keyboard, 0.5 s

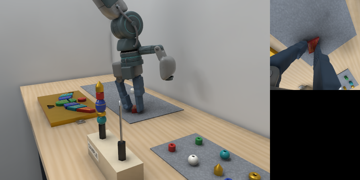R 5 251 670, 12 99 -5, 90 -13 -42, 25. Base. Camera 269, -1 28 96, 100 2 0

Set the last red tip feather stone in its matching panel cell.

> a9 r20 w6 q7 x5
